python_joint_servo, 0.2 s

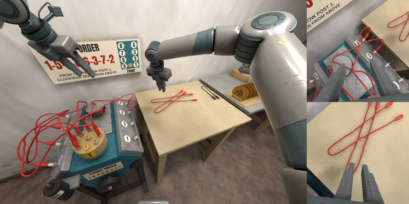R joints 115 11 -114 84 96 -79 104, 708 -55 200, 28 -20 -94, -56 -83 1, 17. L joints 121 59 -88 117 96 -89 47, 578 303 368, 47 -10 -88, -20 -98 0, 56. Torso joints 658. Base. Head 0 40. Camera 140 3 572, 76 0 -65, 0 -100 0
right.servo_j([2.003, 0.188, -1.998, 1.474, 1.682, -1.379, 1.809])
right.gripper.move(0.017)
left.servo_j([2.111, 1.037, -1.533, 2.043, 1.680, -1.551, 0.825])
left.gripper.move(0.056)
torso.move(0.658)
base.move(0.000, 0.000, 0.000)
head.move(-0.001, 0.700)

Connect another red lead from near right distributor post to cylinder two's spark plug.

right.servo_j([1.842, 0.114, -1.975, 1.244, 1.768, -1.351, 1.781])
left.servo_j([2.112, 1.035, -1.532, 2.043, 1.681, -1.551, 0.827])
head.move(0.000, 0.699)
